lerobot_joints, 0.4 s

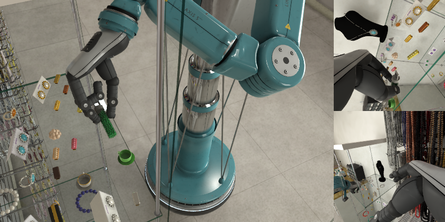R joints 72 30 -24 105 -92 79 -127, 434 -65 289, -21 76 -61, 90 39 18, 96, tips 15 -12 123, 21 106 124, 4 106 125. L joints 45 48 -30 114 17 -103 20, 492 400 35, 1 53 -85, -99 -9 -7, 4, tips 15 -33 124, 16 -58 125, 7 -44 68. Torso joints 543. Camera 574 788 465, -32 -59 -74, -90 44 3
{"right_j1.pos": 71.6, "right_j2.pos": 30.2, "right_j3.pos": -24.1, "right_j4.pos": 104.9, "right_j5.pos": -92.2, "right_j6.pos": 79.5, "right_j7.pos": -126.9, "right_grip.pos": 100, "right_thumb_x.pos": 15.0, "right_thumb_y.pos": -12.0, "right_thumb_z.pos": 123.1, "right_index_x.pos": 21.2, "right_index_y.pos": 105.6, "right_index_z.pos": 124.3, "right_middle_x.pos": 4.0, "right_middle_y.pos": 106.3, "right_middle_z.pos": 125.3, "left_j1.pos": 44.6, "left_j2.pos": 48.3, "left_j3.pos": -30.4, "left_j4.pos": 114.2, "left_j5.pos": 17.4, "left_j6.pos": -103.2, "left_j7.pos": 20.0, "left_grip.pos": 4, "left_thumb_x.pos": 15.4, "left_thumb_y.pos": -32.5, "left_thumb_z.pos": 124.4, "left_index_x.pos": 15.7, "left_index_y.pos": -58.3, "left_index_z.pos": 125.5, "left_middle_x.pos": 6.6, "left_middle_y.pos": -44.0, "left_middle_z.pos": 67.5, "t1.pos": 542.7}

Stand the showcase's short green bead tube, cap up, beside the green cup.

{"right_j1.pos": 71.6, "right_j2.pos": 30.2, "right_j3.pos": -24.1, "right_j4.pos": 104.9, "right_j5.pos": -92.2, "right_j6.pos": 79.5, "right_j7.pos": -126.9, "right_grip.pos": 100, "right_thumb_x.pos": 15.0, "right_thumb_y.pos": -12.0, "right_thumb_z.pos": 123.1, "right_index_x.pos": 21.2, "right_index_y.pos": 105.6, "right_index_z.pos": 124.3, "right_middle_x.pos": 4.0, "right_middle_y.pos": 106.3, "right_middle_z.pos": 125.3, "left_j1.pos": 40.0, "left_j2.pos": 48.8, "left_j3.pos": -19.1, "left_j4.pos": 113.0, "left_j5.pos": 22.8, "left_j6.pos": -99.0, "left_j7.pos": 29.5, "left_grip.pos": 0, "left_thumb_x.pos": 16.0, "left_thumb_y.pos": -36.6, "left_thumb_z.pos": 123.4, "left_index_x.pos": 16.1, "left_index_y.pos": -54.5, "left_index_z.pos": 124.3, "left_middle_x.pos": 6.5, "left_middle_y.pos": -43.9, "left_middle_z.pos": 67.2, "t1.pos": 542.7}
